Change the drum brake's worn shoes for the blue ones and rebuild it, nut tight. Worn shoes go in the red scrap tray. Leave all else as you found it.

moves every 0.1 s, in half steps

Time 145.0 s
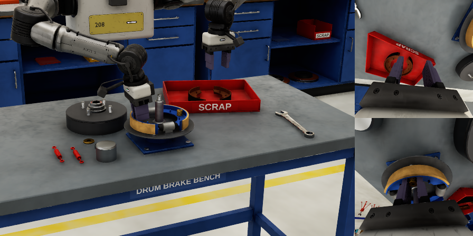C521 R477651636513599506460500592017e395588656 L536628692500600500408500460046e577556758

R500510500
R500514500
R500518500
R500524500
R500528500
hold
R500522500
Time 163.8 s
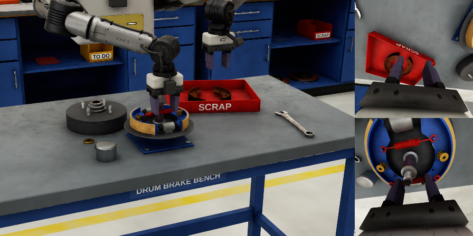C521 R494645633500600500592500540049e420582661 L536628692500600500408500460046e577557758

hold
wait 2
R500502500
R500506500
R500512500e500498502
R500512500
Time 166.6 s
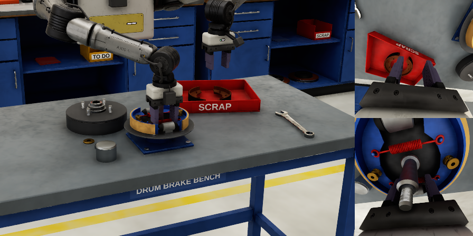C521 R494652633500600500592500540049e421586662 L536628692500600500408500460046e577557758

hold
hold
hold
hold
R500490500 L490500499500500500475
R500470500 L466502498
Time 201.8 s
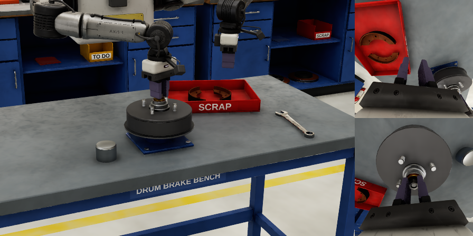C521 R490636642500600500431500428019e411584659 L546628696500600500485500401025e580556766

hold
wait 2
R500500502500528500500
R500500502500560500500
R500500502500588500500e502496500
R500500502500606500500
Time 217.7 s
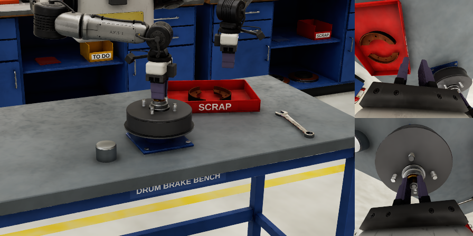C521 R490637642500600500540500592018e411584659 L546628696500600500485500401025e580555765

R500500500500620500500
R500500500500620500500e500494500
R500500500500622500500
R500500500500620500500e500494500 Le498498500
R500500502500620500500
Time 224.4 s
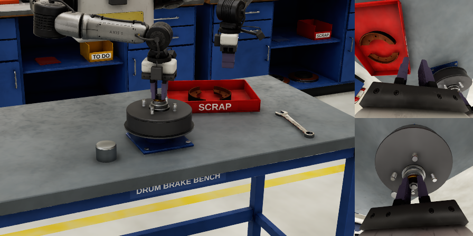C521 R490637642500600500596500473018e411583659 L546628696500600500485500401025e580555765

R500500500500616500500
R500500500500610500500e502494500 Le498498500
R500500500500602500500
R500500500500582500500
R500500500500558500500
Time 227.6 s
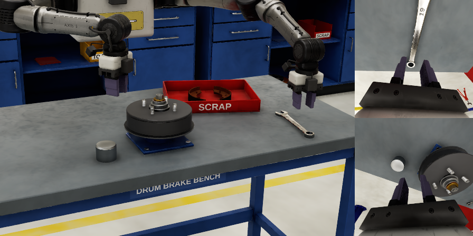C521 R459628625500600500539500592030e384580656 L604653668500600500597500525034e568582737

R435504464500396500500
R433504463500402500500
R433506461500412500500
R444504470500444500500e464498506 Le500498500
R460504479498476500500e476496504
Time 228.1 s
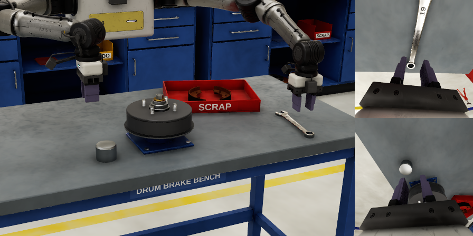C521 R443630616500600501465499594030e373582658 L604654667500600500597500525034e568583737

R479500487e486494503
R494502496500498500500e498496500
R500500500
hold
hold
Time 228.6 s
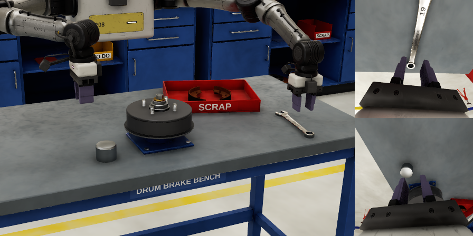C521 R440630614500600500460500591030e371581658 L604654667500600500597500525034e568583737

hold
Re498500500 L497518508e500496500
Re500502500 L495536514e500494500
L493554519500498500500e502508502
L495562514e500526498
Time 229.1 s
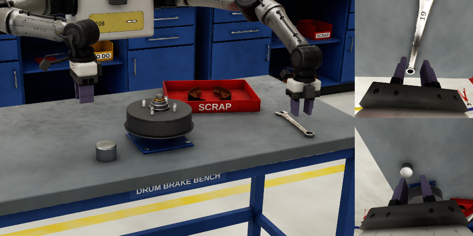C521 R440630614500600500460500591030e371581658 L603661670500600500597500526034e568583737

L497560508e498540498
L498546502e496538498
L500530500e498530502
L500516500
hold
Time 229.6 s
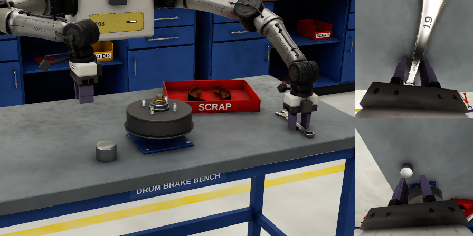C521 R440630614500600500460500592030e371581658 L602671671500600500596500526034e568591737

L500502500
L500500500500500500466
L500500500
hold
hold
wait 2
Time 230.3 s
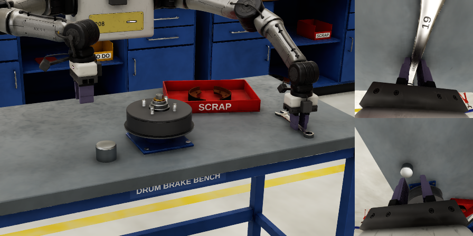C521 R440630614500600500460500592030e371581658 L602672671500600500596500526020e568591737

hold
hold
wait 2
L498484500e502482496
L494466500500502500500e504458500
L476454500500514500500e513444513
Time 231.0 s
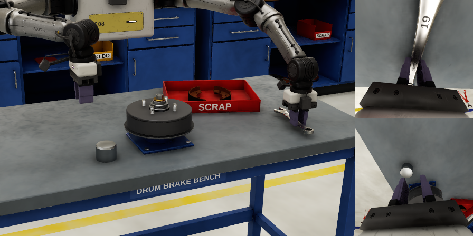C521 R440630614500600500460500592030e371581658 L601667671500600499597500525019e568587737

L452452501502530500500e522448525
L422450501502550500500e527452538
L400452501500566502500e527464540
L388450500500572502500e516462529
L384452500500570500500
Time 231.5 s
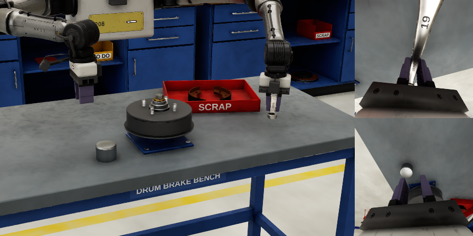C521 R440630614500600500460500592030e371581658 L581656671500600500598500479019e574575745

L382456500500570500500
L380460500502570502500
L378462501502570502500
L378462501502568500500e476466478
L378464501500568500500e472466472
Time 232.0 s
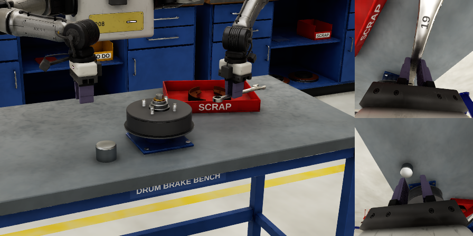C521 R440630614500600500460500592030e371581658 L545644672500600500561499421019e571566743

L378466501500568500500e468472468
L378468503502568500500e465480464
L378468503502570500500e459480461
L378468501500570502500e455484457
L378472501500570502500e449484455
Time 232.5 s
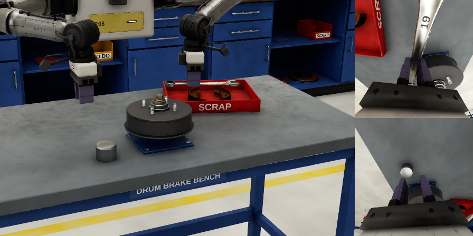C521 R440630614500600500460500592030e371581658 L513636673500600500501500400019e561560734

L376474501500570500500
L376476501500570500500
L376478501500572500500
L378482501500574500500
L386490502500572500500e429502455
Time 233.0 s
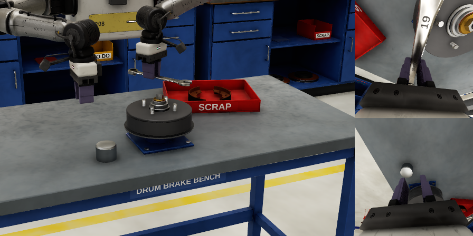C521 R440630614500600500460500592030e371581658 L480631673500600500438500421019e544558721

L398498501500566500500e431504461
L424510501500550500500
L454520499500530500500
L480528499
L496530498
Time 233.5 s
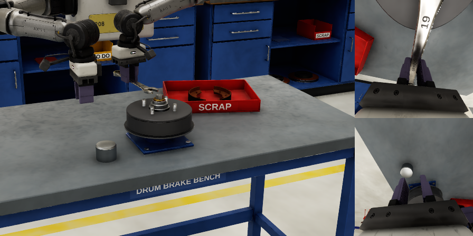C521 R440630614500600500460500592030e371581658 L466634673500600500417500445019e532562713

L502520500
hold
hold
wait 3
L502500496
L505498492
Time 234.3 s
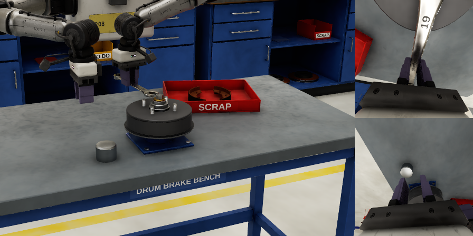C521 R440630614500600500460500592030e371581658 L466637673500600500417500444019e532564713

L507498491
L509498491
L509500491
L507500491
L509498491
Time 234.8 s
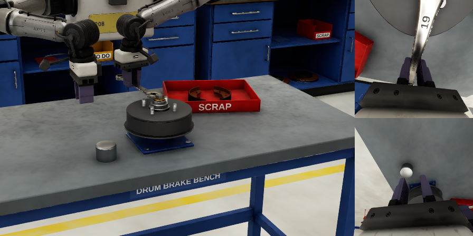C521 R440630614500600500460500592030e371581658 L468637671500600500417500444019e533564713

L509498491
L510498493
L508500493
L508500493
L509500491
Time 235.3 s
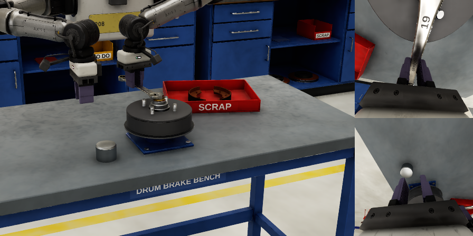C521 R440630614500600500460500592030e371581658 L470637669500600500417500444019e534565714

L509498491
L510498493
L506498496
hold
hold
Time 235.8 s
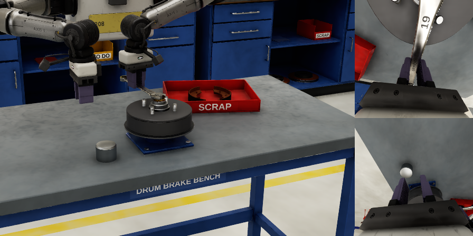C521 R439630614500600500460500592030e371581658 L472637668500600500417500445019e535565714

L514500501498510500500
L523500506498520498500e517494509
L531498510500528498500e523494512
L535498510500530500500e529496516
L541498509500536500500
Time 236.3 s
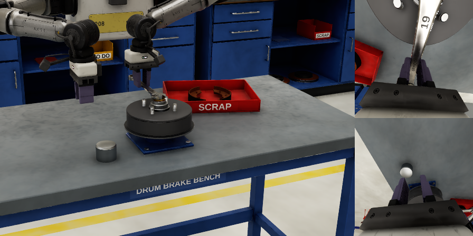C521 R440630614500600500460500591030e371581658 L476637671500600500409500458019e539564716

L547498509500542500500
L555498506500546498500
L558498502498550498500
L562498498498552500500
L562496492500552500500e536504526
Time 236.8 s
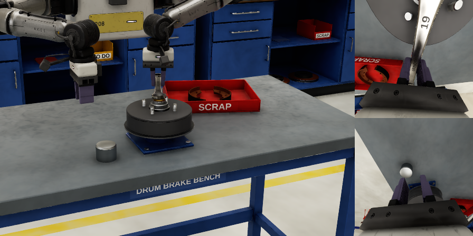C521 R440630614500600500460500591030e371581658 L490637674500600500400500503019e551566723

L559496486500552498500e530502522
L557498480498552498500e527506520
L556498474498552500500e523512516
L554498470498552500500e519510515
L552498464498552498500e513510509
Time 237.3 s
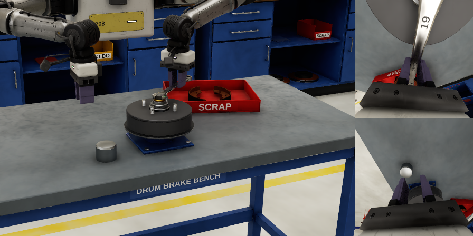C521 R440630614500600500460500592030e371581658 L505637671500600501413499549019e558569728

L547498461498552498500e506510504
L543498455496552500500e502512500
L541498451498552500500e496512494
L536496447498552498500
L530496444496552498500
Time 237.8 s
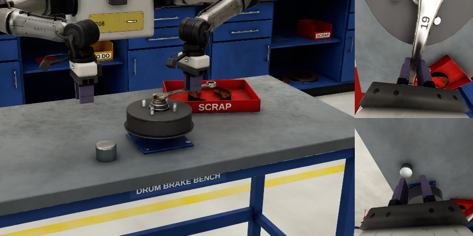C521 R440630614500600500460500592030e371581658 L517637661500600501445499583019e558572728

L526496442496552500500
L520496442496550500500
L514496443496548500500
L510496445496546498500
L504496448496544498500
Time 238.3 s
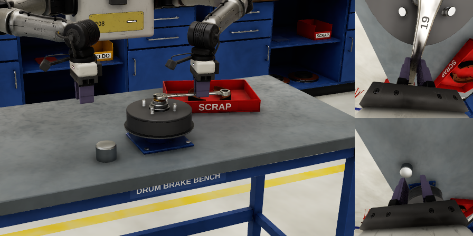C521 R440630614500600500460500592030e371581658 L522637648500600501484499599019e552577722

L501496450496540500500e462508471
L499496454498536500500e460504473
L495496456496534498500
L493496460496532498500
L493496462496528500500
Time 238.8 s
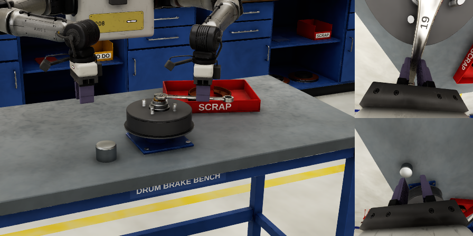C521 R440630614500600500460500591030e371581658 L522637639500600501513499599019e543579716

L492496468496524500500
L492496472496522498500
L492496478
hold
hold
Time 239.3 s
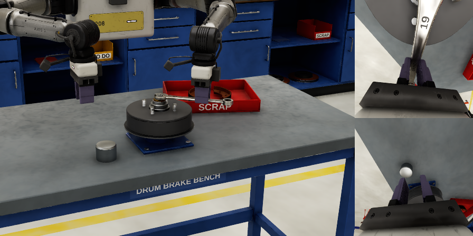C521 R440630614500600500460500591030e371581658 L522637635500600501524499597019e539581714

hold
L493496486496508500500
L493496482496512500500
L490496479496516500500
L490496479496516500500
